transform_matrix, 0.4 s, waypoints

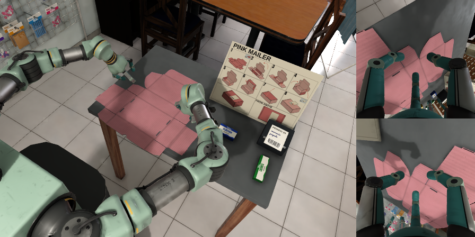R 695 -152 886, 40 17 -90, -90 28 -35, 55, tips 0 -36 147, 31 18 147, -31 18 147. L 723 198 883, 43 -23 -87, 90 15 41, 55, tips 0 36 146, 31 -18 146, -31 -18 146. Base. Camera 30 -412 1753, 55 26 -80, 51 -86 7
right matrix: -0.193 -0.895 0.401 0.695 -0.944 0.281 0.173 -0.152 -0.268 -0.345 -0.899 0.886; gripper: 0.055; thumb: 0.000 -0.036 0.147; index: 0.031 0.018 0.147; middle: -0.031 0.018 0.147
left matrix: -0.034 0.901 0.433 0.723 0.961 0.147 -0.233 0.198 -0.273 0.408 -0.871 0.883; gripper: 0.055; thumb: 0.000 0.036 0.146; index: 0.031 -0.018 0.146; middle: -0.031 -0.018 0.146
base: 0.000 0.000 0.000

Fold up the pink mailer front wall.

right matrix: -0.193 -0.893 0.407 0.700 -0.943 0.283 0.173 -0.151 -0.269 -0.350 -0.897 0.834; index: 0.031 0.017 0.147; middle: -0.031 0.017 0.147
left matrix: -0.032 0.899 0.437 0.722 0.961 0.149 -0.235 0.195 -0.276 0.412 -0.868 0.829; gripper: 0.056
